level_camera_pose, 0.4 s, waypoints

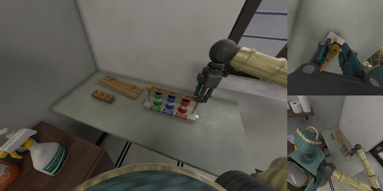R 294 402 418, 0 100 1, -10 1 -100, 35. Base. Head -13 44. Camera 1464, 0 69 72, 100 0 0
R574601354500600501490501400035 B500500500 E500500

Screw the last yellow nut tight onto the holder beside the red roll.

R574601354500600501566500425035
